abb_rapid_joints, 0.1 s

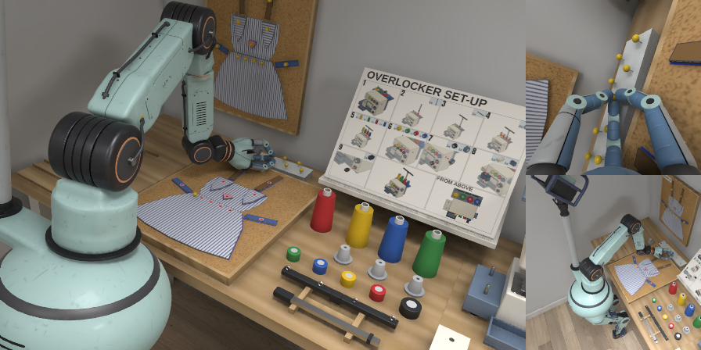R joints -13 53 109 -135 67 -8, 608 -12 20, 83 -47 -30, -26 15 -95, 5, tips 0 -9 146, 10 6 146, -9 6 146. Torso joints 262. Base. Camera -525 -574 668, 78 40 -49, 50 -86 9
MoveAbsJ [-13.2,52.9,109.0,-134.6,66.8,-8.4], vmax, fine, tool0;
g_MoveTo 5.0;
Set_thumb [0.0,-8.9,146.4];
Set_index [9.7,6.1,146.5];
Set_middle [-9.4,5.9,146.4];
Set_torso [261.9];
Set_base [0.0,0.0,0.0];

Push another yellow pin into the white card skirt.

MoveAbsJ [-13.1,53.2,108.8,-134.6,66.8,-8.4], vmax, fine, tool0;
g_MoveTo 0.0;
Set_thumb [0.0,-2.2,143.1];
Set_index [-1.1,1.6,141.2];
Set_middle [0.7,0.8,141.1];
Set_base [0.1,0.0,0.0];
